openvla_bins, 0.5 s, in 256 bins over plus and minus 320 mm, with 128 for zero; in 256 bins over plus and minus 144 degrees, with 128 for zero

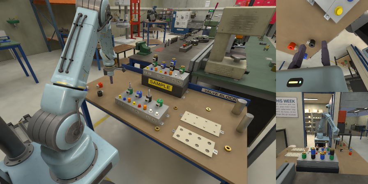R -183 -72 866, 0 84 55, 27 53 -80, 46. Base. Camera 572, 0 -84 -55

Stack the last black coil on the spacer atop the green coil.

93 144 156 128 105 113 162 128 128 128
